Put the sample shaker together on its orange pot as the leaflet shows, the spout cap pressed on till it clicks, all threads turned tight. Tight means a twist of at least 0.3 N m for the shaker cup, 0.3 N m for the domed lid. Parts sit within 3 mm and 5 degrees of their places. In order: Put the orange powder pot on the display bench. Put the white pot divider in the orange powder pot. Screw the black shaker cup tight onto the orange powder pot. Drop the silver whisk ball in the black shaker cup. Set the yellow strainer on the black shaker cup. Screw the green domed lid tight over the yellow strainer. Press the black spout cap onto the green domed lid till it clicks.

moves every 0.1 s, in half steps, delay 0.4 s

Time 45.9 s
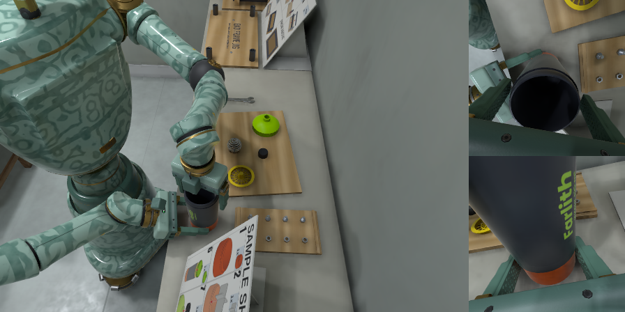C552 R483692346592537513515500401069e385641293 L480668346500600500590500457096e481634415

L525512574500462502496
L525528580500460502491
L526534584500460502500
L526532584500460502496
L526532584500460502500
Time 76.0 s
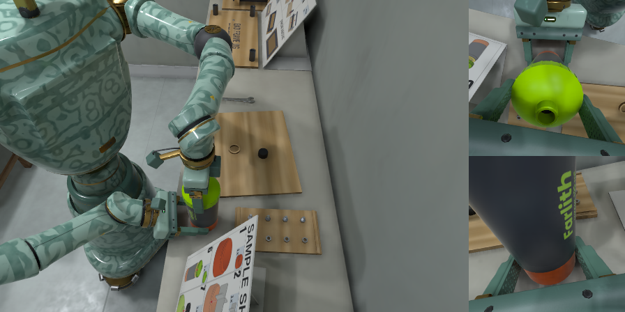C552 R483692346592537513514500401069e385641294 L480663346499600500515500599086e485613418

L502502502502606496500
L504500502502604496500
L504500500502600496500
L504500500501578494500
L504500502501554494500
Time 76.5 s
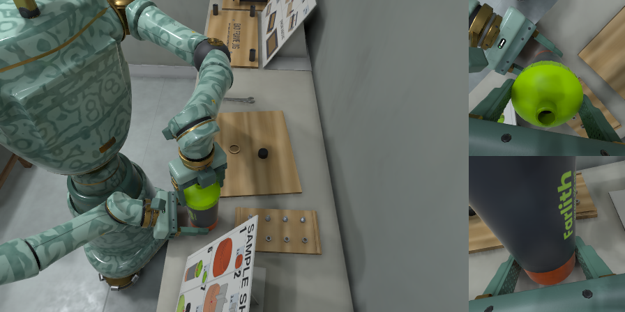C552 R483692346592536514514500401069e385641294 L480663346499600499589502545086e484621417

L504500502501530494500
hold
hold
L504500500499506494514
hold
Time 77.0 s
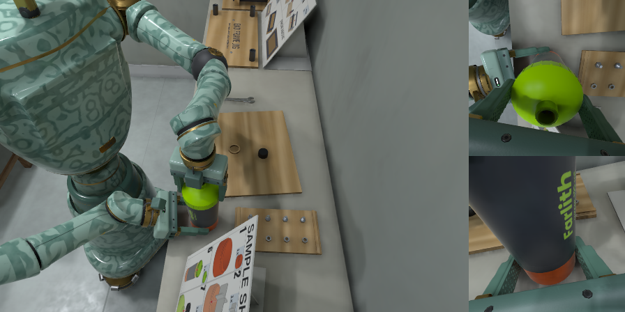C552 R483692346592536512513500401069e385641294 L480663346497600500597503474086e483626416

hold
hold
hold
hold
L498490500
L498452500
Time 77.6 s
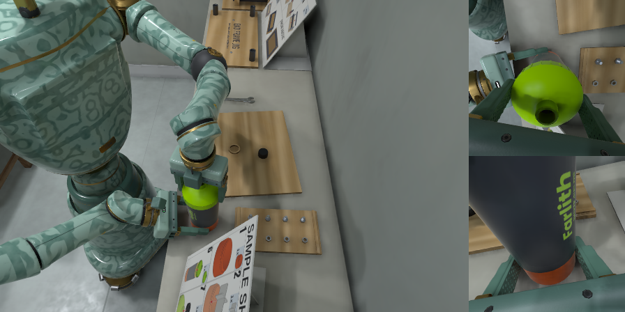C552 R483692346592537512513500401069e385641294 L480663346498600501595502470091e482626416

L500414504500500500497
L510410519
L524438537500500500494
L543490555
L552534570500500500493
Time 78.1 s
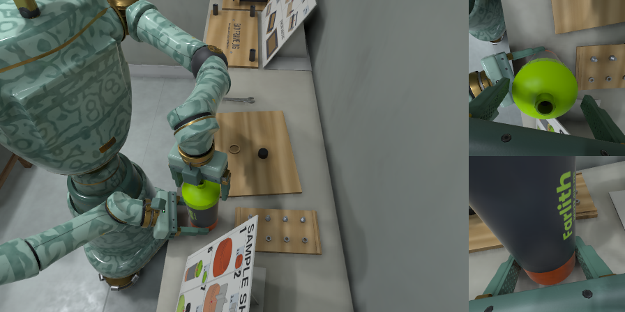C552 R483692346592537513515500401069e385641294 L480657346500600500595500468100e483624416

L557558578
L559560578502500500494
L559560578502500500500
L557558578500500500493e516562573
L557558578
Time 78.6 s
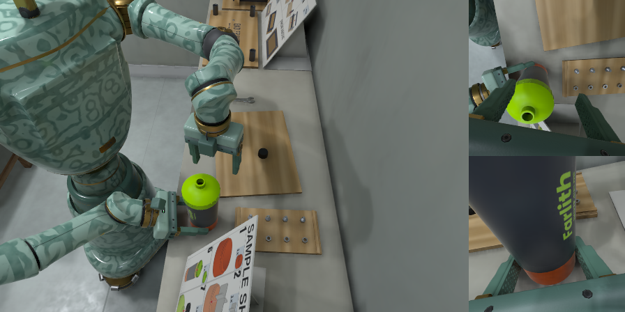C552 R482692346592537513515500401069e385641294 L490652358500600500595500468084e490618426

L559560578502500500494
L559560576
L559558576502500500494
L557556576
L553554572
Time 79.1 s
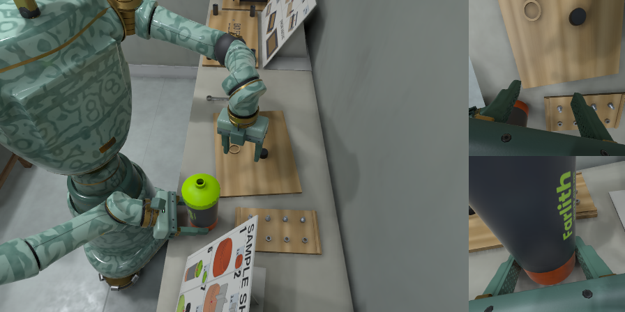C552 R482692346592537513515500401069e385641294 L503666377500600499595500468071e496633446

L541542556500498500497
L528528537
L514512518
L505504505
hold
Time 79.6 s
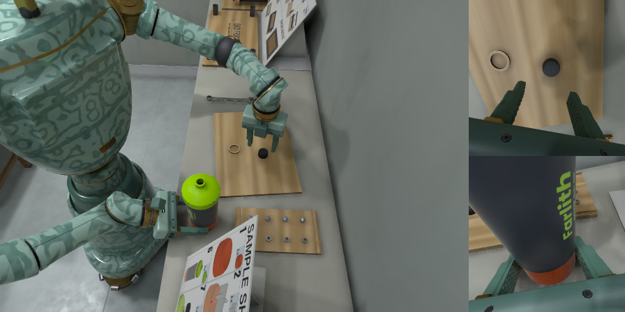C552 R482692346592537513514500401069e385641294 L519683398500600500595500468056e494645462

hold
hold
hold
L498500498
L498498498
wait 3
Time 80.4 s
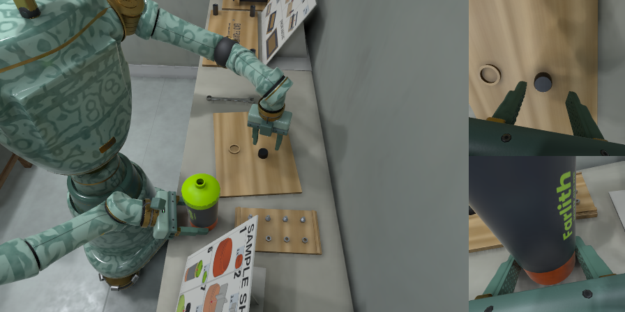C552 R482692346592537513514500401069e385641294 L522685401500600500595500469056e493648465

L498510500500500500497
L496522500
L494538501500500500497
L492546503
L494540501e484534498
L498528500
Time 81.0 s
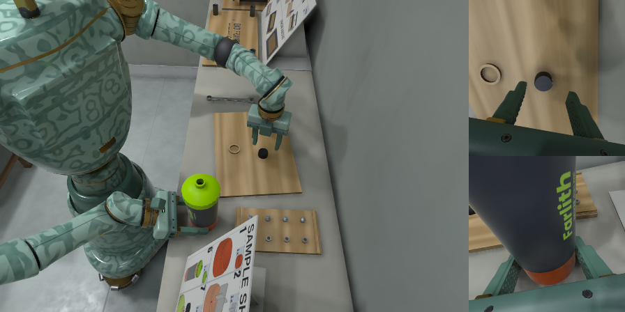C552 R482692346592537513515500401069e385641294 L522686401500600500595500469053e493648465

L500514500
hold
hold
L500500500500500500460
L500500500500500500460
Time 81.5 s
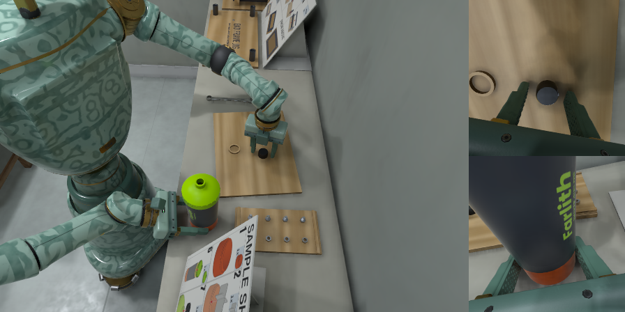C552 R482692346592537513514500401069e385641293 L521695401500600500595500469050e489655465

L500500500500500500460
L498500500500500500490
L498496500500500500490
L500482500500500500490
L498462496
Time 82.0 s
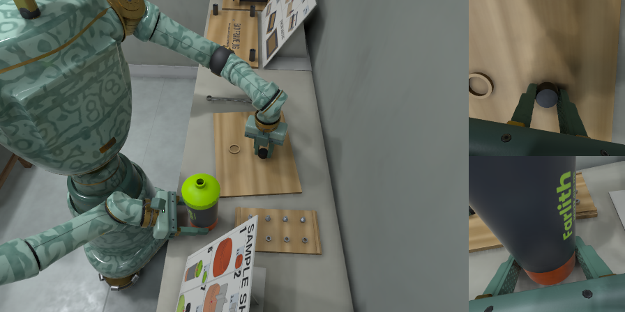C552 R482692346592537513515500401069e385641293 L521696402500600500595500469029e489655465

L486440482
L472422463
L457418445
L450424433
L447428428
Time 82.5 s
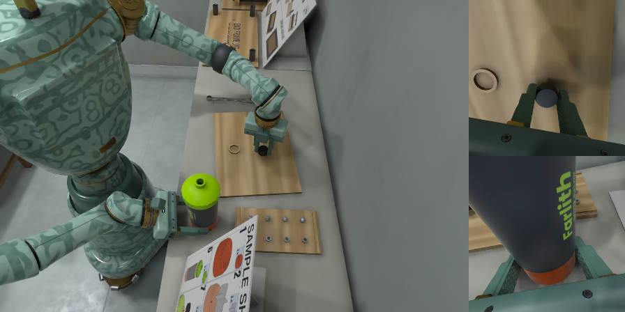C552 R482692346592537513515500401069e385641293 L520691401500600500595500469029e490653465

L447426428
L445426428
L445428428
L445428428
L447428428e484428431
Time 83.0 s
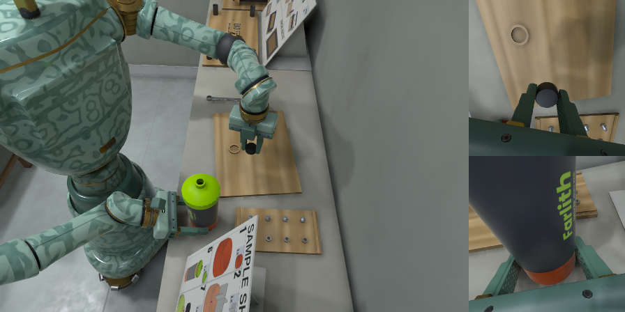C552 R482692346592537513515500401069e385641293 L509671385500600500595500469029e496638455

L447428428e478424430
L445432426e467436427
L442452420e459456422
L442476420
L454500435
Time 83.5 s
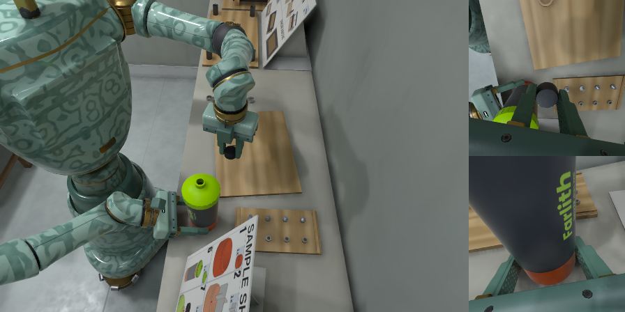C552 R482692346592537513515500401069e385641294 L495652366500600501595500469029e495620437

L469510457
L486510480
hold
hold
hold
